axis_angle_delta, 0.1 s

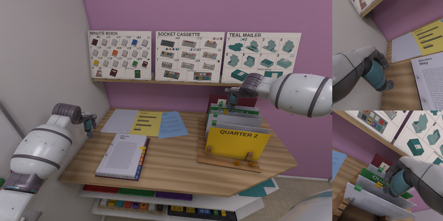R 627 -710 261, 11 -8 -99, 78 -61 14, 14, tips 22 41 153, 33 75 155, 9 75 154. L 896 65 157, 6 -2 -100, -98 20 -6, 52, tips 21 -22 153, 30 -94 154, 6 -94 154. Base. Head -26 34. Camera 125 -39 735, 75 -36 -56, -44 -90 0

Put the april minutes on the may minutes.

right position: 0.0 0.0 -0.1; gripper: 1.4; thumb: 0.0 0.0 0.0; index: 0.0 0.0 0.0; middle: 0.0 0.0 0.0
left position: 0.0 0.0 0.0; rotation: 0.21 0.31 -0.93 0.1; gripper: 5.2; thumb: 0.0 0.0 0.0; index: 0.0 0.0 0.0; middle: 0.0 0.0 0.0
base: 0.0 0.0 0.0
